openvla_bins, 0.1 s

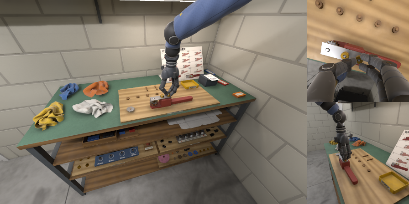R 98 -61 753, 0 79 61, 88 -29 38, 7, tips 0 -14 175, 15 16 177, -15 14 177. Camera 512, 0 -80 -60

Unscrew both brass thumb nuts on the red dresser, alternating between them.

128 128 128 129 99 105 6 128 128 128 128 128 128 128 128 128
